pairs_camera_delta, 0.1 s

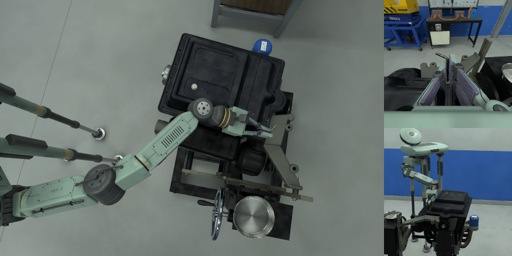R 251 15 875, 92 30 26, -26 95 -15, 4. Camera 1885, 0 -17 -99

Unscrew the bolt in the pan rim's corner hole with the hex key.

position x=+0 y=+0 z=+2 rotation rx=-0.5 ry=+0.0 rz=+0.0 grip=-4
